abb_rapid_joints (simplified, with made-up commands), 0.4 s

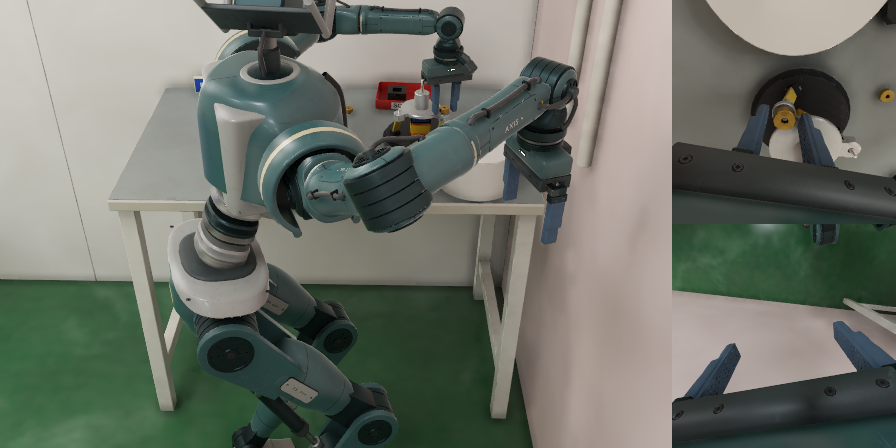R joints 4 119 16 113 124 -95 28, 331 -374 316, 0 0 -100, 0 100 0, 110. L joints 88 55 -87 84 88 -91 118, 516 343 122, 0 1 -100, -100 3 0, 36. Torso joints 297. Base. Camera -213 -1224 977, 23 79 -57, 96 -29 -2
T_ROB_R: MoveAbsJ [3.7,118.5,15.8,113.2,123.9,-95.0,27.9], v10, fine, tool0;
T_ROB_R: g_MoveTo 110.0;
T_ROB_L: MoveAbsJ [87.7,54.9,-87.0,84.3,88.3,-91.2,117.7], v10, fine, tool0;
T_ROB_L: g_MoveTo 35.5;
Set_torso [297.4];
Set_base [0.0,0.0,0.0];

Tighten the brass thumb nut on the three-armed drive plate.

T_ROB_R: MoveAbsJ [3.7,118.6,15.9,113.0,124.1,-95.2,27.8], v10, fine, tool0;
T_ROB_L: MoveAbsJ [88.9,54.8,-88.3,84.3,88.9,-91.0,99.5], v20, fine, tool0;
T_ROB_L: g_MoveTo 13.5;
Set_torso [295.7];
